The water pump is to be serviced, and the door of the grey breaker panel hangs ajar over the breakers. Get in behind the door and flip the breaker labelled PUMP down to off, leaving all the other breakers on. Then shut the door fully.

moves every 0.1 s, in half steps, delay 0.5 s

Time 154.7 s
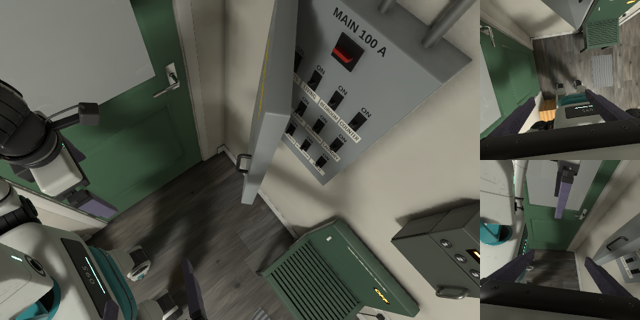C567 R468628246473573563587490548128e510640167 L434631291500600500562500421128e371599311

hold
R513506506500504500500
R533514516502512501500
R556526529503522503500
R576534538503530503500
R587540544503534503500
R593542547505534504500
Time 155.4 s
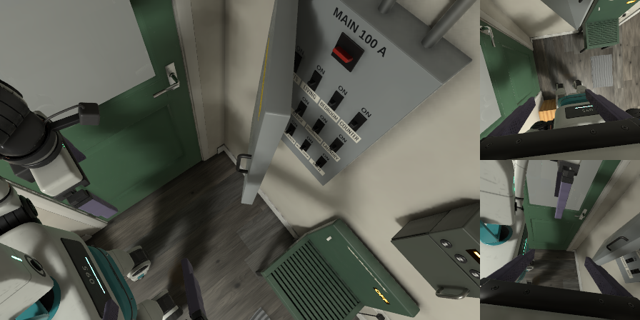C567 R469629247474573563587490548128e510640167 L434631291500600500562500421128e371599311

R593542547505534504500
R593540545506536502500
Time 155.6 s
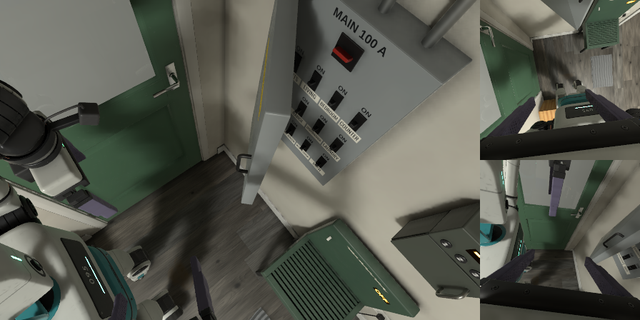C567 R473631249477572565590490543128e511641166 L434631291500600500562500421128e371599311

R593540545506536502500e502514494
R593542547505536504500
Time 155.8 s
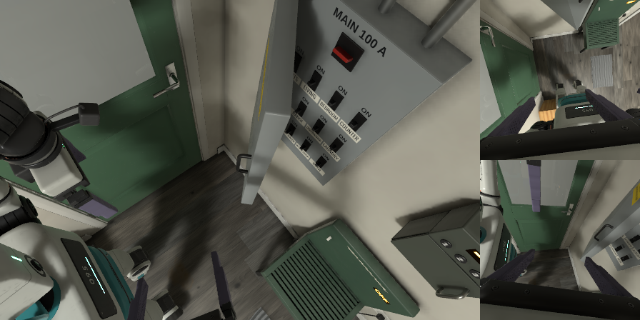C567 R482635254484571568595491531128e512644164 L434631291500600500562500421128e371599311

R593540547505536504500
R593540547506536502500
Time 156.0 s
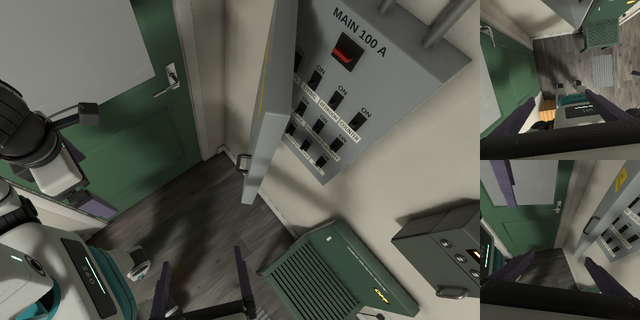C567 R493639259492570571598492519128e512647163 L434631291500600500562500421128e371599311

R593540545506536502500
R593540545506536502500
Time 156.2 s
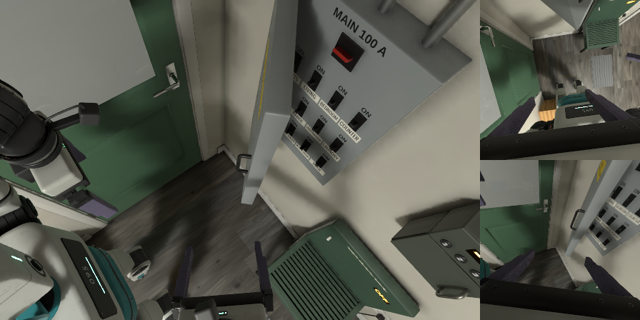C567 R503644264501569573600493505128e513650163 L434631291500600500562500421128e371599311

R591540547506536502500
R584538549505536504500
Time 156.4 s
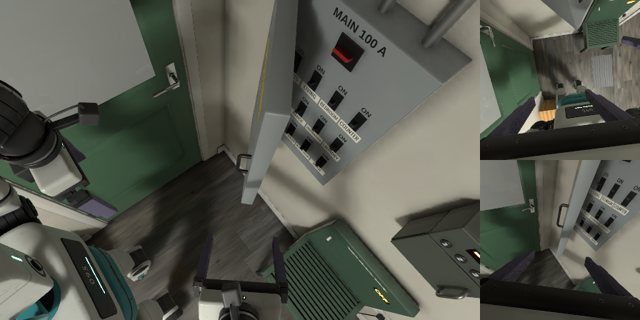C567 R513649269509568573600495492128e513651163 L434631291500600500562500421128e371600311

R571532558504528501500e509496550
R556526574502516501500
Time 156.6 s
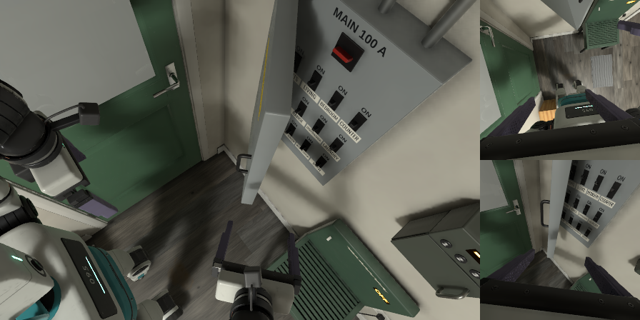C567 R523653274519566572598496478128e514653165 L434631291500600500562500421128e371600311

R531520580502508501500
R508516575
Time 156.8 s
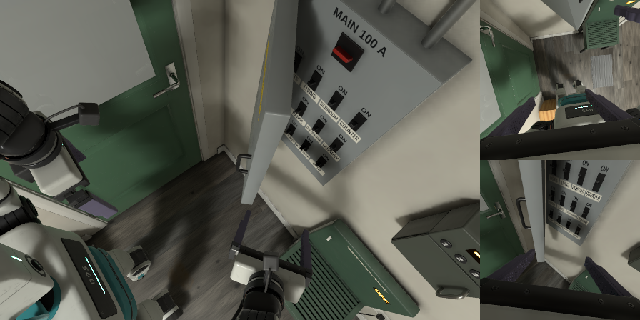C567 R533658279528565570594498466128e515654168 L434631291500600500562500421128e371600311

R480508557
R452502536
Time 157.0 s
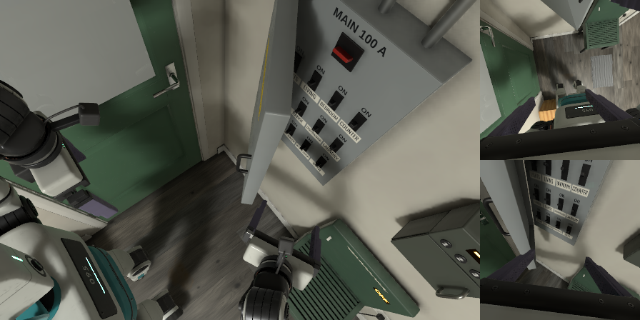C567 R542662285535565567589500454128e517655173 L434631291500600500562500421128e371600311

R433500524501498498500
R418500524501496498500
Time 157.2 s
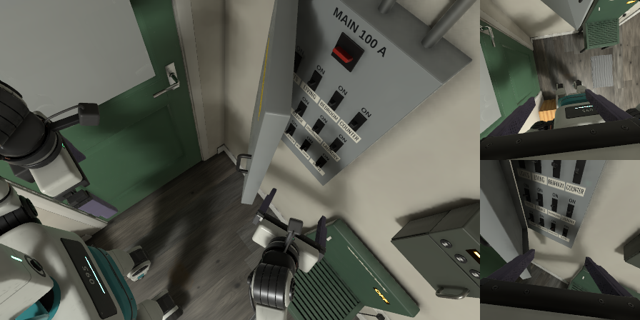C567 R547665294538565566587500450128e517654180 L434631291500600500562500421128e371599311

R417500528500494500500
R416500532500494500500
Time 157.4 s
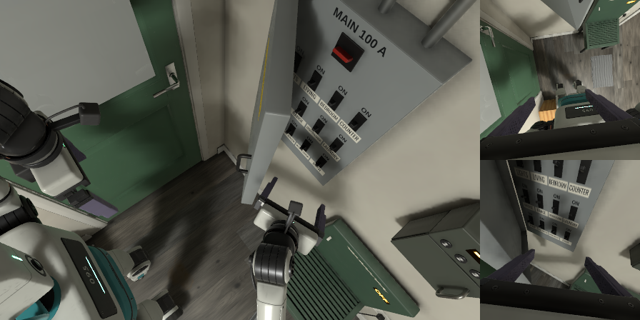C567 R547667301538565566586500449128e518654187 L434631291500600500562500421128e371599311

R419498535500494500500
R420498540500494500500
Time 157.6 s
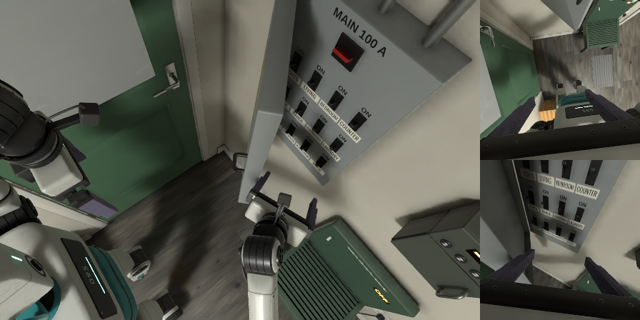C567 R541667304538565566586500450128e517653190 L434631291500600500562500421128e371599311

R423500545500492500500e485480546
R429500546500492500500
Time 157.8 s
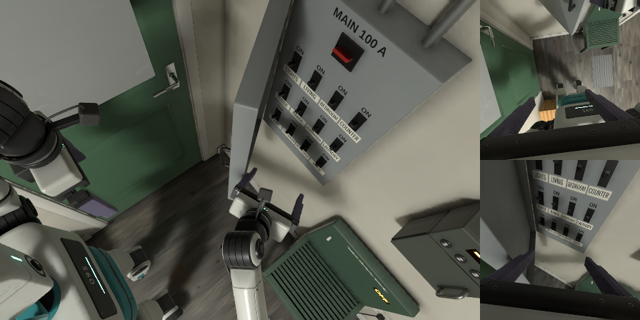C567 R532667307538564567587500451128e517652192 L434631291500600500562500421128e371599311

R437500545
R447500541500496500500
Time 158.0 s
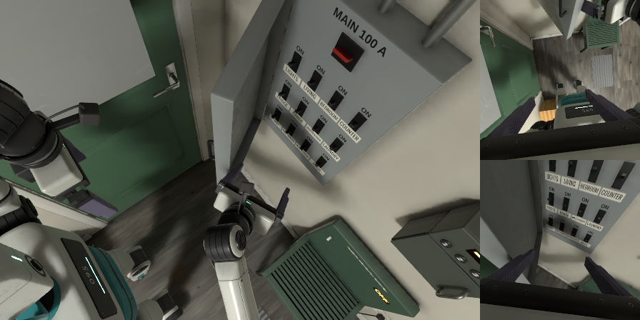C567 R523667310536564568588500453128e516651196 L434631291500600500562500421128e371599311

R460500532500496500500
R473500523
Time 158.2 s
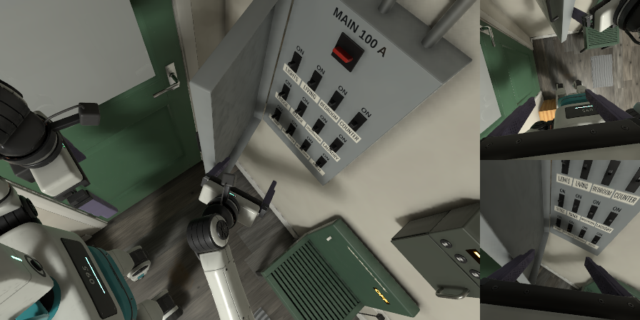C567 R514667315535564568589500455128e515650201 L434631291500600500562500421128e371599311

R484500514500498500500
R490500507
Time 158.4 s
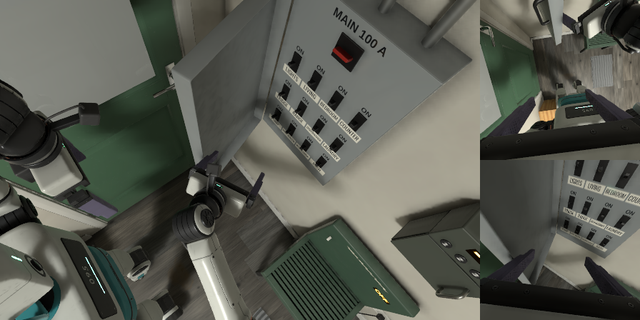C567 R507667320533564569590500457128e513647206 L434631291500600500562500421128e371599311

hold
hold
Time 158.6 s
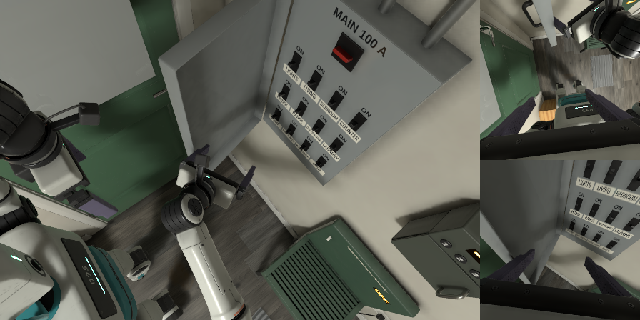C567 R501667324532564569591500458128e511646212 L434631291500600500562500421128e371599311

R503500503502498501460
R515504515504500499460
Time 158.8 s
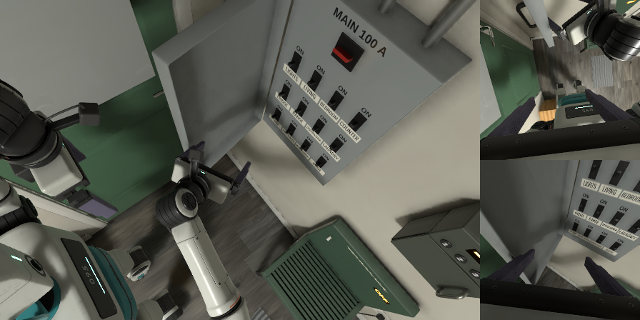C567 R499667326532564570591500459128e510646215 L434631291500600500562500421128e371599311

R531512532507502496460
R544520550512504493500
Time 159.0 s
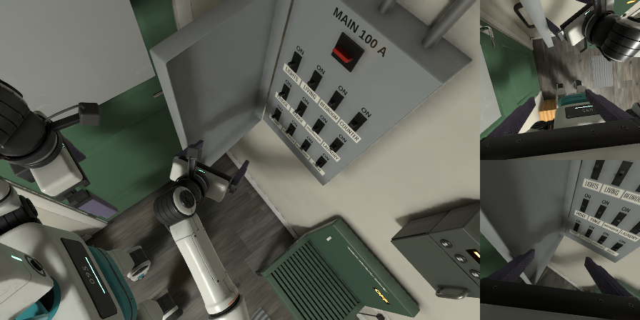C567 R498667327531565570591500459128e509645216 L434631291500600500562500421128e371599311

R557522562515504492500
R564524566517504492460
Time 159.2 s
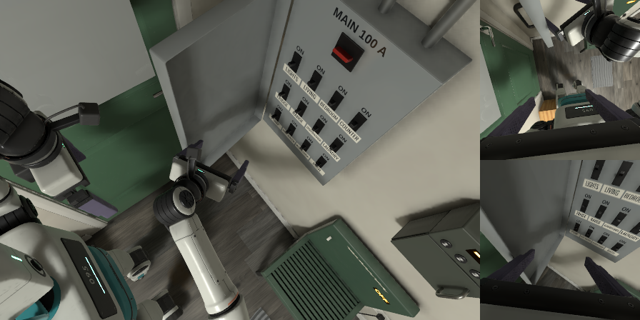C567 R498667327531564570591500460128e509645216 L434631291500600500562500421128e371599311

R568524569519506491460
R565524571519506491460
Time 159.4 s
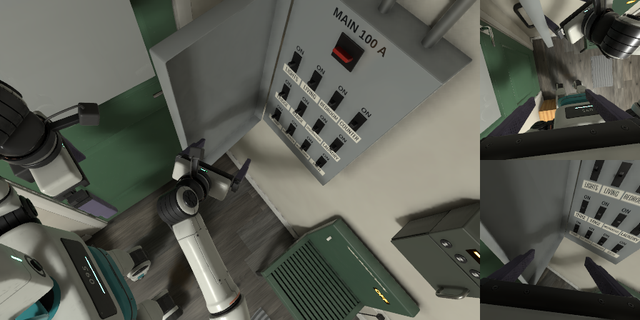C567 R500667329532563571591500459128e509646216 L434631291500600500562500421128e371599311

R565524571517506490460e486532534
R566524569517504490460e483532537
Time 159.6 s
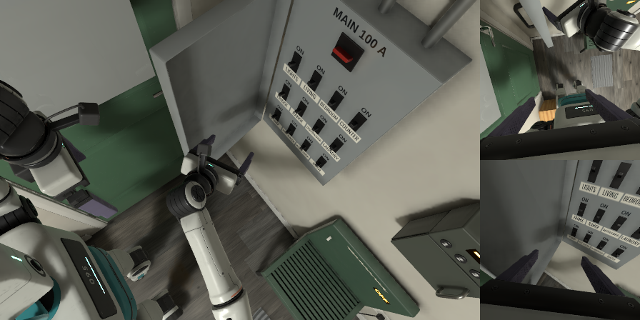C567 R505670335534559573591500458099e509649218 L434631291500600500562500421128e371599311

R564524568519504491460e478534540
R559524563517504492460e473532544
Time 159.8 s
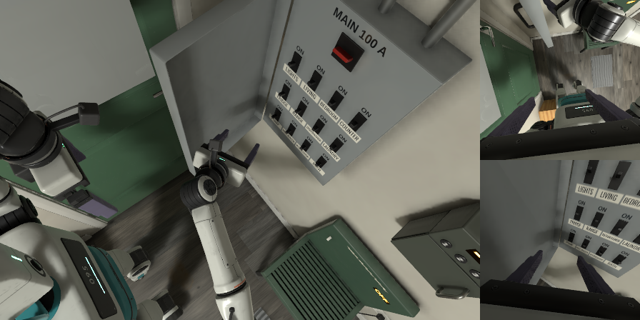C567 R512672343537553576590500456088e509653221 L434631291500600500562500421128e371599311

R548520557512504493460e467528545
R536514548507502496460e464520546
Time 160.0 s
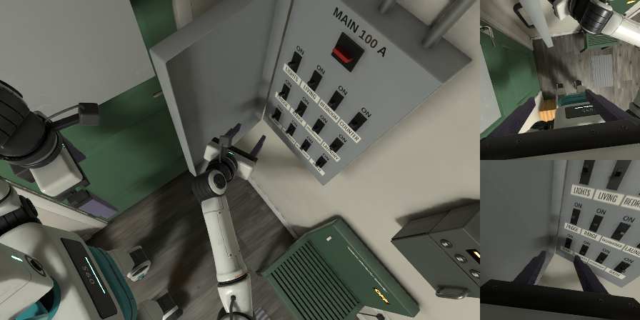C567 R520675351541547578589500454061e508657224 L434631291500600500562500421128e371599311

R526512541503500497468
R522510533
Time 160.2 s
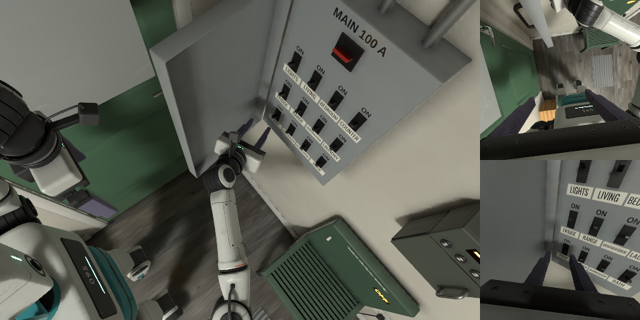C567 R527678358543541580588500453048e506660229 L434631291500600500562500421128e371599311

R516512530
R510518517
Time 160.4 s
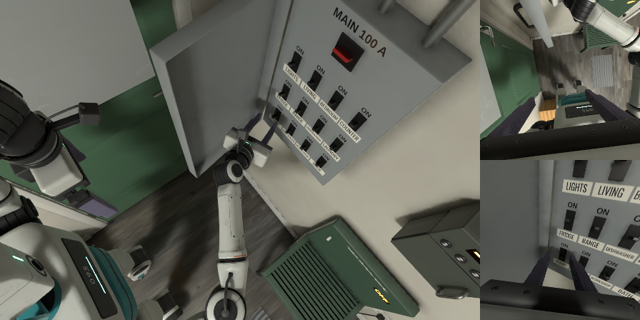C567 R533681365545535582587500451043e503663234 L434631291500600500562500421128e372600310

R503524505
R500528500
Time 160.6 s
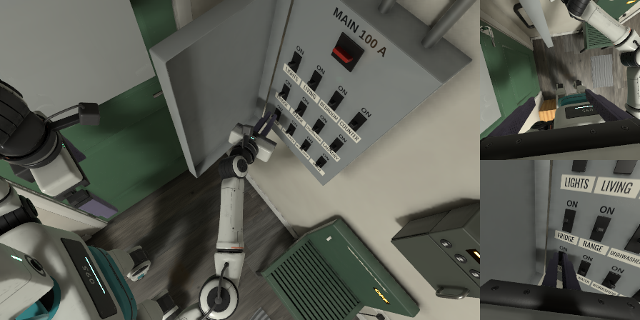C567 R536682370546533582587500451006e499666239 L434631291500600500562500421128e371599311

R498526499
R498520499
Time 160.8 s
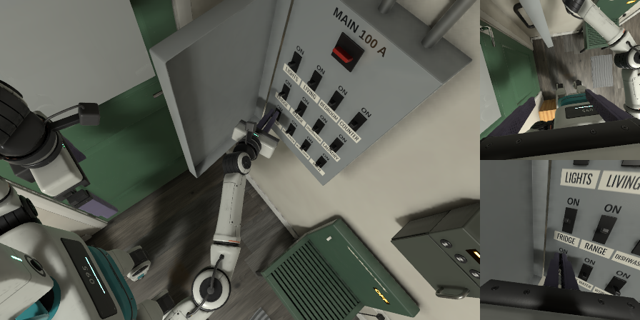C567 R539684374546533582587500451006e494667243 L434631291500600500562500421128e371599311

R497508497
R490506485
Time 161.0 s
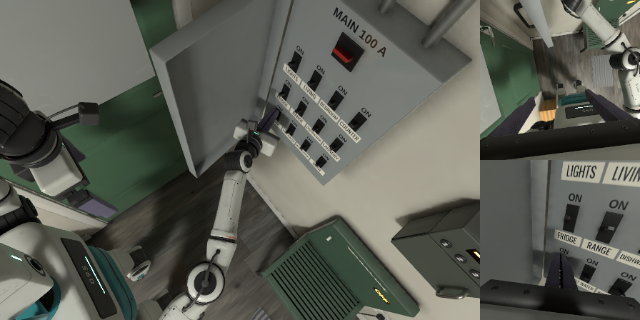C567 R539686375546533582587500451000e491668246 L434631291500600500562500421128e371599311

R485506473
R479496459
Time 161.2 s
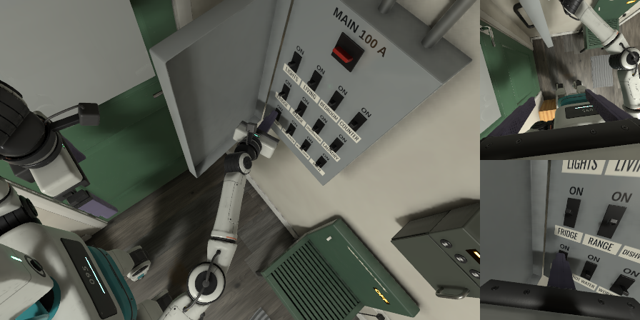C567 R539689375546533582587500451000e491669246 L434631291500600500562500421128e371599311

R474486453
R482488468
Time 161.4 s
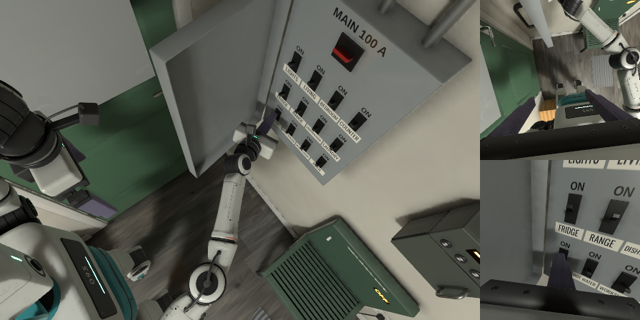C567 R539690375547532582587499451000e491670246 L434631291500600500562500421128e371599311

hold
hold
